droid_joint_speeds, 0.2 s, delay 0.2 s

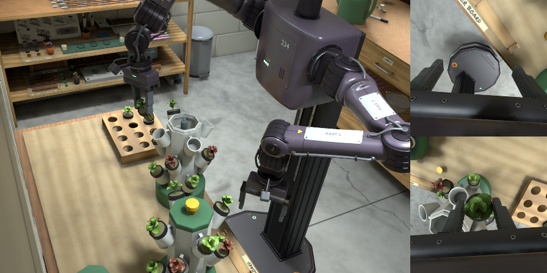R joints 117 20 -112 80 -72 32 -49, 553 -58 372, 0 19 -98, 36 -92 -18, 43. L joints 98 79 -115 130 -75 -10 3, 324 305 188, 0 0 -100, 69 -72 0, 110. Torso joints 843. Base. Camera 926 983 1138, -39 -68 -62, -89 44 8

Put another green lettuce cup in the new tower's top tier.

[-0.07, -0.05, -0.01, 0.12, 0.14, -0.06, 0.27, 0.65, 0.00, -0.02, 0.00, 0.01, -0.01, 0.00, 0.03, 0.00, -0.001, 0.000, 0.000, 0.00]
